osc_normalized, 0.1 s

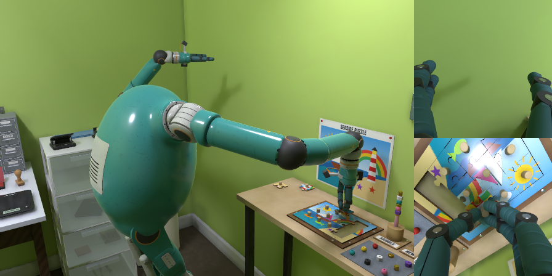R 504 -485 63, -1 0 -100, 64 77 0, 2, tips 0 -11 146, 12 8 147, -12 9 147. L 451 348 533, 96 -27 -7, -27 -96 2, 126, tips 0 75 145, 12 -74 147, -12 -74 147. Base. Camera -451 -1201 650, 48 83 -28, 86 -50 -3

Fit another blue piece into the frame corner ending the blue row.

[0.019, -0.098, -0.004, 0.013, 0.005, -0.010, 1.00, 0.000, 0.000, 0.000, 0.000, 0.000, 0.000, 0.000, 0.000, 0.000, 0.000, 0.000, 0.000, 0.000, 0.000, 0.000, -1.00, 0.000, 0.000, 0.000, 0.000, 0.000, 0.000, 0.000, 0.000, 0.000, 0.000, 0.000, 0.000]
